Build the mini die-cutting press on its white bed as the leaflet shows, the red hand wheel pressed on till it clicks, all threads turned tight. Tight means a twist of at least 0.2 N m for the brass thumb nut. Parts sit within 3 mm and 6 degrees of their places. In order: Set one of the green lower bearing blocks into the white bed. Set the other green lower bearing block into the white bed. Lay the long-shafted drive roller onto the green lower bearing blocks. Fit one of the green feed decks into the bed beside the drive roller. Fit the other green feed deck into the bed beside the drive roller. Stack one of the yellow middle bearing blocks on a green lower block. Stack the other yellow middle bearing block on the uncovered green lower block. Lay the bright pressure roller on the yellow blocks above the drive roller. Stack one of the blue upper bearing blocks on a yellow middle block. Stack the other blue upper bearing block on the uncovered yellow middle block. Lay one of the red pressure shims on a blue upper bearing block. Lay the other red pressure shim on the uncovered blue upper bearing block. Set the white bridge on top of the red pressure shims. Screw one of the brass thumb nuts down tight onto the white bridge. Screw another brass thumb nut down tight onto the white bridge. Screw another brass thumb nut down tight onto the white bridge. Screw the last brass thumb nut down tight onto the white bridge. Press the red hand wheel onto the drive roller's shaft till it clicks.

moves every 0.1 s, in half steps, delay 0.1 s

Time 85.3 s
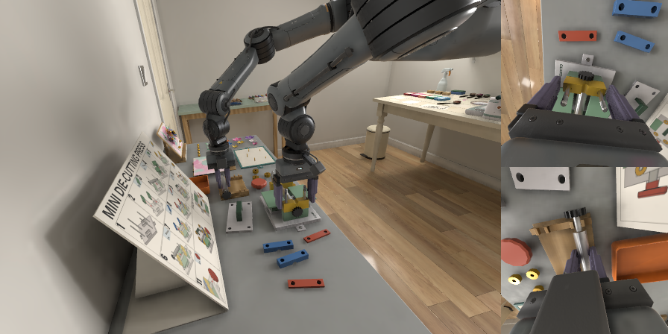C525 R470605438500600499403500474021e509492484 L528595390500600500403500474086e549490330

R501484498 L500482500
R503464497 L498458499500502500500
R526448482 L495424495500504500500
R555438467 L493400488500504500500
R573436454 L483420464500506500500
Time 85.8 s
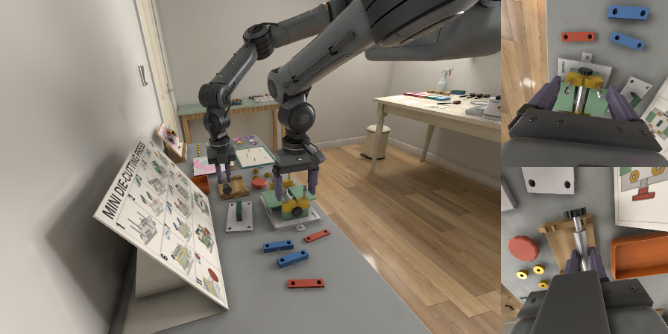C525 R473598436500600499403500474021e508488487 L527585390500600500403500476086e549484328

R576440450 L469464438500508500500e519462462
R580442451 L462520427500506500500
R580442451e495470482 L463568430500506500500
R582446452502500499500 L467594437500506500500
R583450448 L467598439500506500500
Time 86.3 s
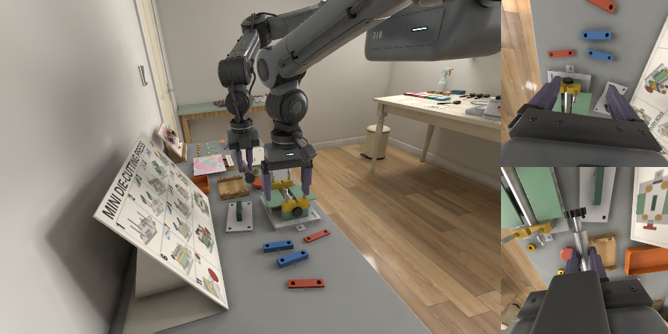C525 R494582423500600499403499474021e507480488 L520581375500600500402500482086e553479319

R583458446 L474582449
R586472445e502480447 L484560469
R582506450e505488435 L492534485
R572542455
R549562472500500500500
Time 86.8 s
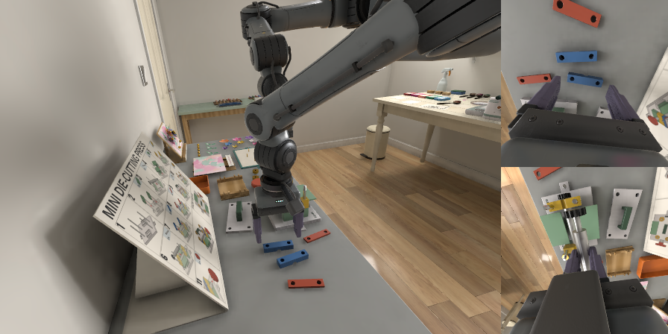C525 R517574408500600500403500474021e507476474 L514601363501600500401501485086e555489319

R522564487
R503548497
R500528500
R500512500 L500500500
hold
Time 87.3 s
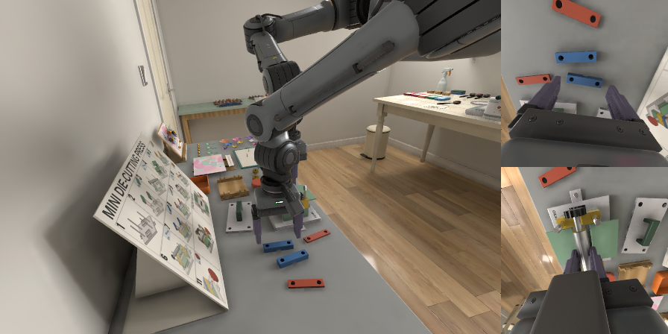C525 R524589404500600500403500474021e509485468 L514601363500600500401500484086e555489319

hold
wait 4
R498500499
R498504499
R501508498
R501508498
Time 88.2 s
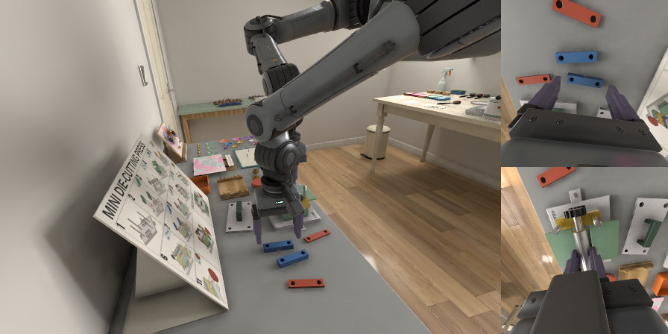C525 R524590404500600500403500474021e509486468 L514601363500600500401500484086e555489319

R500508500
R499508502
R500508500
R500508500
R500506500
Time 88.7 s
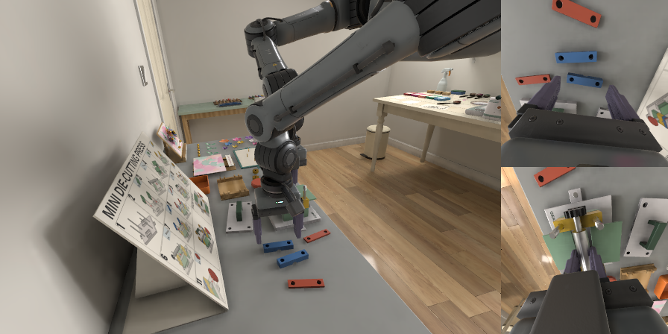C525 R524593404500600500403500474021e510488467 L514601363500600500401500484086e555489319

hold
R498502501
hold
hold
R499502502502500501500 L500504500
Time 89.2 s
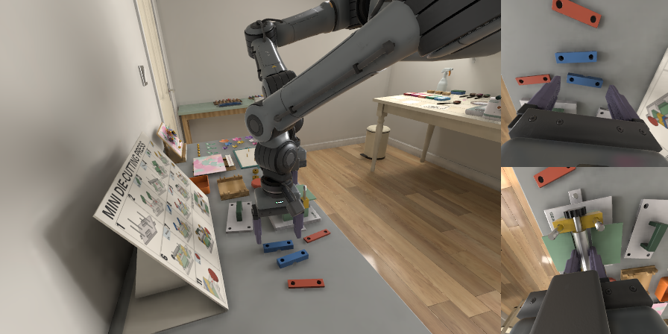C525 R524593404500600499404500474021e510489468 L514601363500600500401500484086e555489319

L500518500
L498532499
L500534500
L500528500
L500516500e498504506
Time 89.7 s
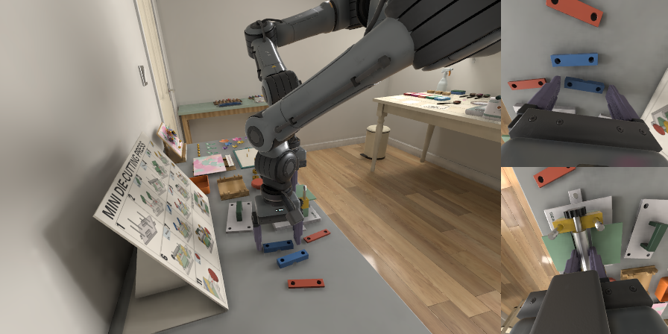C525 R524593404500600499404500474021e510489468 L514606363500600500401500484086e555492321

Le497496503
hold
hold
R500498500500500500500
hold
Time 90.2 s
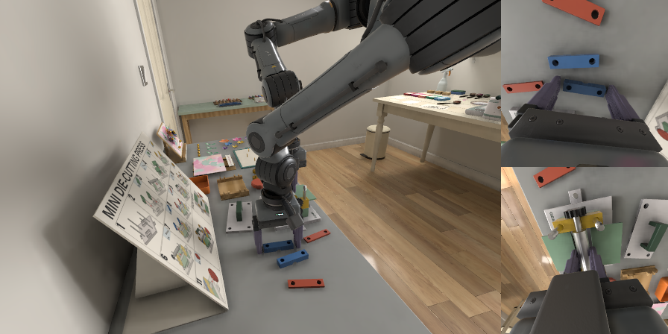C525 R524593404500600499404500474021e510489468 L514608363500600500401500484086e554493322

hold
hold
R500500500500500500515 L500500500500500500476
R500500500
hold
hold
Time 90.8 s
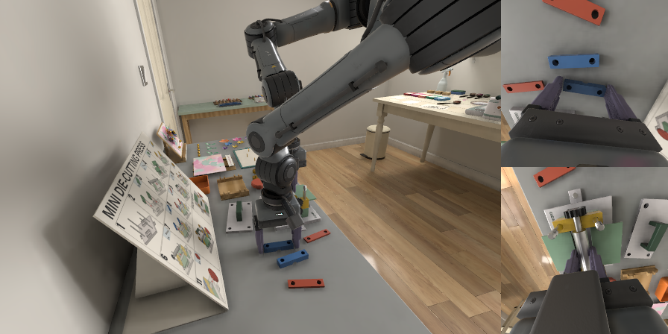C525 R524593404500600499404500474021e510489468 L514608363500600500401500484073e554493322

hold
hold
R500498500
R499482502502502501500
R495460503 L500498500
R476438512500506500500 L500482500
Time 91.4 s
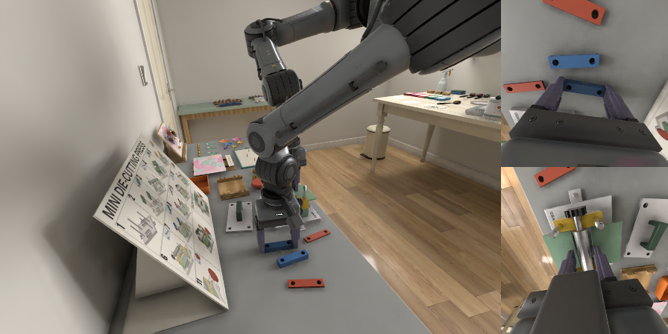C525 R524592404500600499403500474036e510488468 L514608363500600500401500484073e554493322

R453422527500510500500 L499460502
R426436542502512501500 L497430512500498500500
R409464552502514501500e491462558 L502408523
R400490556501514498500 L505402543500496500500
R397506557501514498500 L508410562501494498500e481454516
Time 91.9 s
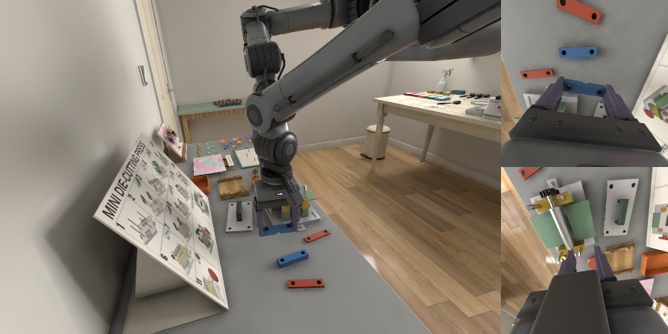C525 R509576413500600500401500484036e506477479 L514594366500600500401500484073e555485319

R399514559500514500500 L511428582501494498500e472468536
R401516558499512502500 L511446596500494500500e464482555
R419514546 L514462608498496499500e460490570
R441508534500502500500 L515474612501496498500e459488582
R469504516 L515486612501494498500e464480588
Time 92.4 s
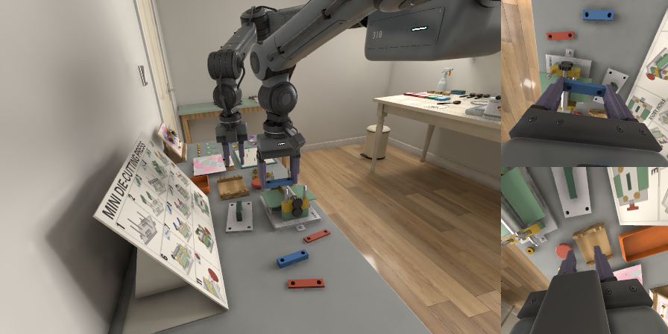C525 R482579428500600500400500494036e506476489 L517575389500600500402500478073e547477330

R488502505 L514494609500496500500e468494593
L512508592500498500500e477512583
L510522571500498500500
L504526540
R501498498 L502522515
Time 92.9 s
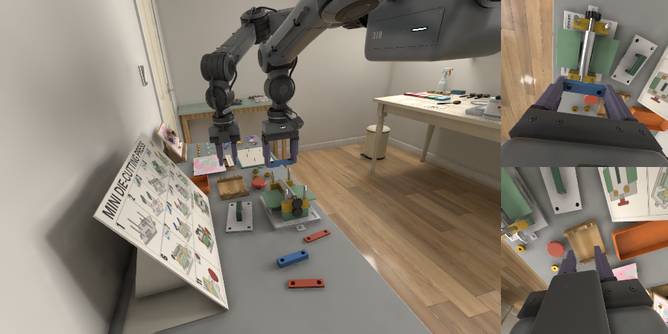C525 R478580430501600500400501495036e506477489 L520576416501600499403500475073e539478352

L500514500
hold
hold
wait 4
L500502500
L500506500
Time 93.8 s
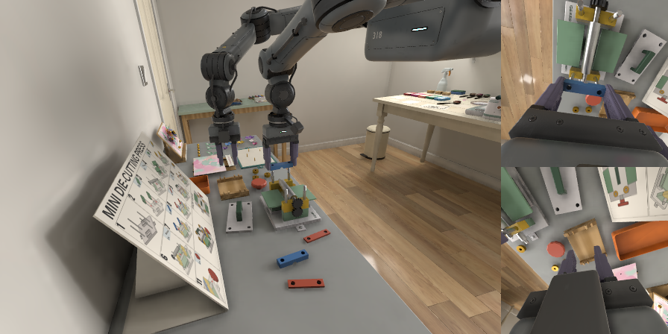C525 R478579430500600500400500495036e506476489 L520579418500600500403500475073e539480354

L500510500
L500510500500498500500
L500510500
L500510500
L500510500
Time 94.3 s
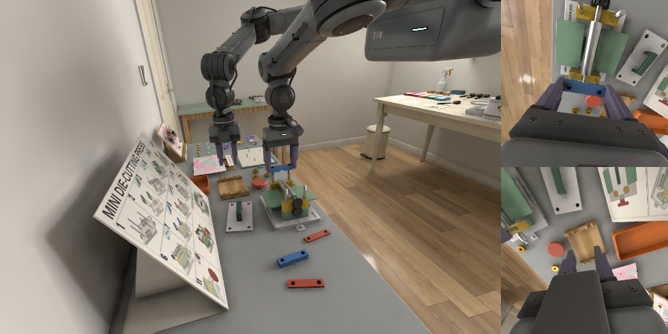C525 R478579430500600500400500495036e506476489 L520581418500600500403500474073e539481355

L500512500
L500512500
L500510500
L500510500
L500510500
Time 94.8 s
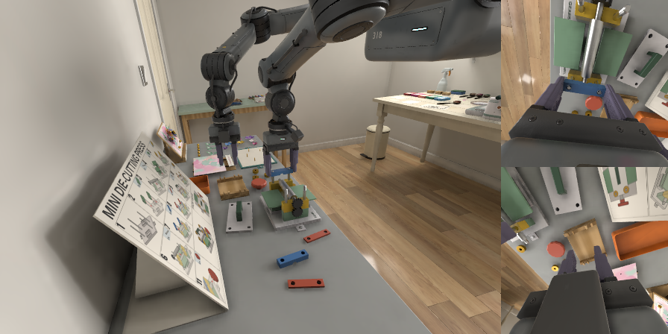C525 R478579430500600500400500495036e506476489 L520584418500600500403500474073e540483355

L498510499
L498512499
L500512500
L500510500
L500510500
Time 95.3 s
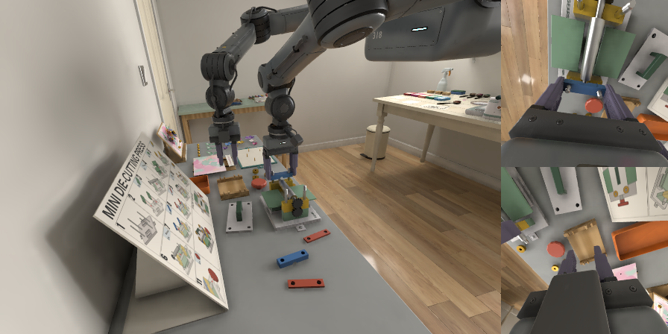C525 R478579430500600500400500495036e506476489 L520588418500600500403500474073e540485356

L500510500
L500510500
L500510500
L500510500
hold
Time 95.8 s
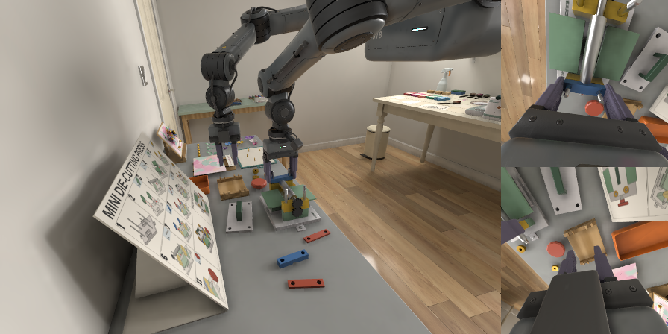C525 R478579430500600500400500495036e506476489 L520590418500600500404500474073e540487357

L500500500
hold
hold
hold
hold
hold
L500500500500500500513
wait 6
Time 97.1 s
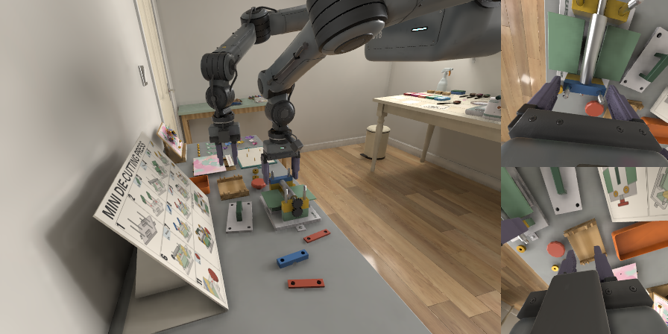C525 R478579430500600500400500495036e506476489 L520591418500600500403500474086e540487357

L500484500
L501462498
L500436484
L501418465
L501432436
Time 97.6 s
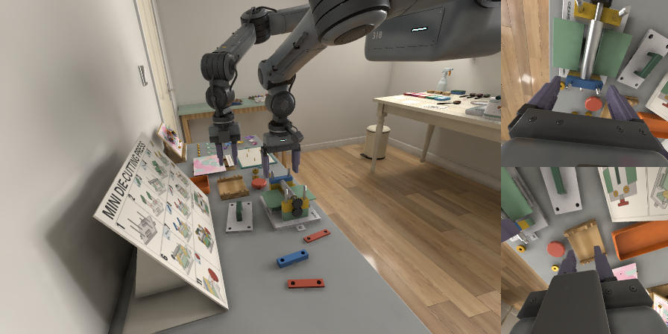C525 R478579430500600500400500495036e506476489 L520583417500600500403500474086e540483353

L500464409500496500500
L502500395500494500500e529486410
L502526393501494498500e533498418
L504542395501494498500
L503550397500492500500
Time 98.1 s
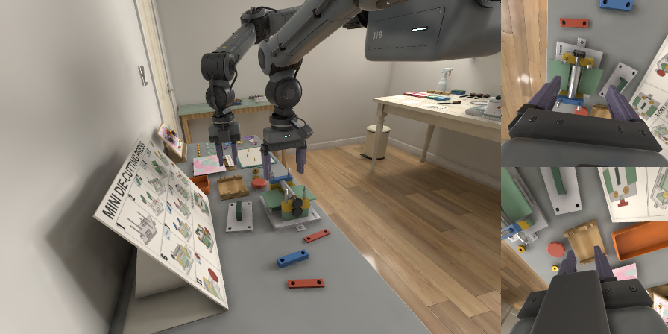C525 R478579430500600500400500495036e506476489 L521576392500600500404500470086e546476331

L503554399500492500500
L502556401500494500500
L499556404499494502500e541514449
L502558407500494500500
L501554428
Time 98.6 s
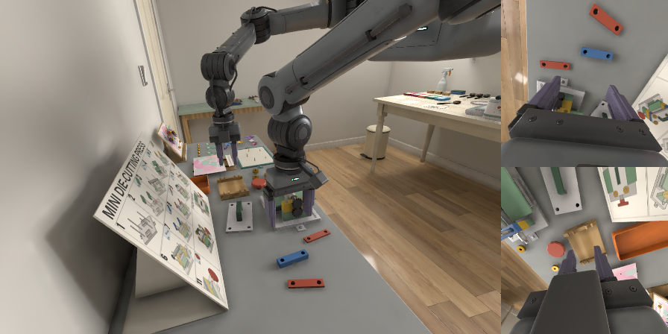C525 R478579430500600500400500495036e506476489 L521591365500600500407500464086e558482314

L501546457
L498526483499500502500
L500510494
hold
hold
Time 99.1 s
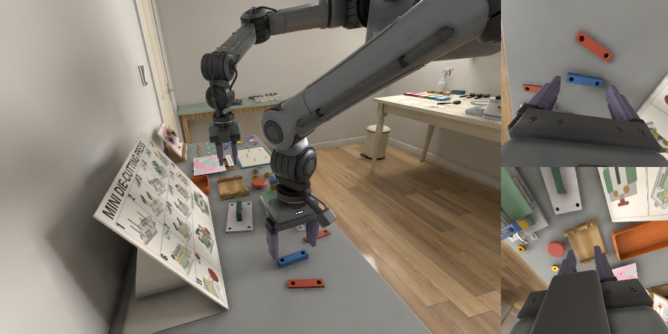C525 R478579430500600500400500495036e506476489 L521601353500600500407500463086e562486310

hold
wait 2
L500518500
L500534500
L502536501
L500528500
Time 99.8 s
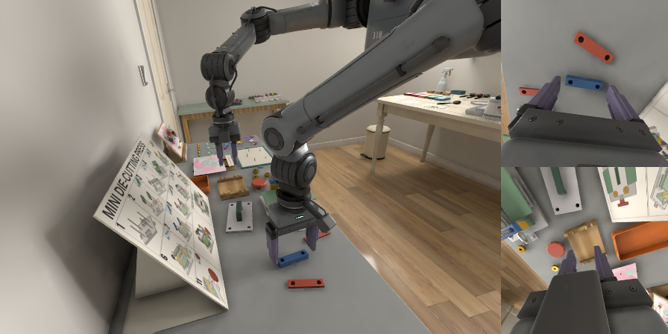C525 R478579430500600500400500495036e506476489 L521604353500600500407500463086e561489311

L500516500
hold
hold
L498498499500500500476
hold
L500500500
